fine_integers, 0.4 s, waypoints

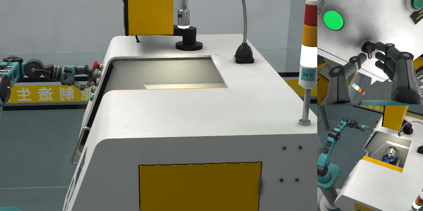R 366 568 1241, 97 7 -25, 13 70 70, 14, tips 0 -14 119, 19 15 122, 0 15 122, -19 15 122. Camera 529 -1418 1871, 5 94 -35, 100 -5 -1
36624,56768,124090,6721,17413,6125,1414,0,-1368,11924,1934,1530,12189,0,1526,12205,-1935,1468,12195

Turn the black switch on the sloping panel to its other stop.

36611,56774,124081,6718,17417,6127,844,0,-1186,12176,1935,1096,12303,0,961,12318,-1935,1035,12308
